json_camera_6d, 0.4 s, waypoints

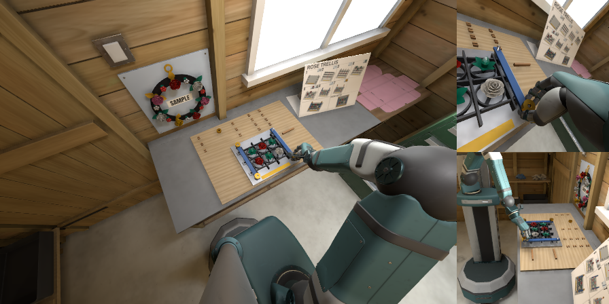R 352 20 793, -11 40 91, 50 -77 39, 22, tips 16 26 125, 25 63 126, 5 63 124. Base. Head 63 63. Camera 1585, 0 -46 -89
{"arm": {"position": [0.352, 0.020, 0.793], "rotation": [-0.861, -0.495, 0.115, 0.497, -0.774, 0.393], "gripper": 0.022, "thumb": [0.016, 0.026, 0.125], "index": [0.025, 0.063, 0.126], "middle": [0.005, 0.063, 0.124]}, "base": [0.000, 0.000, 0.000], "head": [1.099, 1.098]}

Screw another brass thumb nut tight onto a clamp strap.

{"arm": {"position": [0.350, 0.020, 0.794], "rotation": [-0.978, 0.021, 0.208, 0.076, -0.890, 0.450], "gripper": 0.033, "thumb": [0.015, 0.023, 0.124], "index": [0.024, 0.070, 0.125], "middle": [0.006, 0.071, 0.125]}, "base": [0.000, 0.000, -0.001], "head": [1.098, 1.098]}
